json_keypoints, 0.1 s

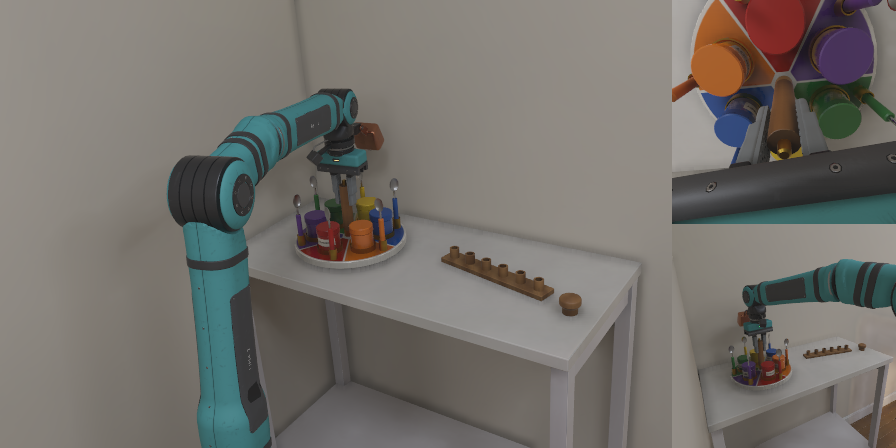R 627 -268 978, 0 0 -100, 56 83 0, 25. Base. Camera -1040 -204 1690, 91 -2 -42, -7 -99 -11
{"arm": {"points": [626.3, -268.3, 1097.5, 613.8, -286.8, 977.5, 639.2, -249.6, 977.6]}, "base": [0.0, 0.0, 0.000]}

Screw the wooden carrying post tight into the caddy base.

{"arm": {"points": [627.3, -269.1, 1097.2, 612.3, -275.7, 977.2, 642.6, -262.4, 977.2]}, "base": [0.0, -0.1, 0.000]}
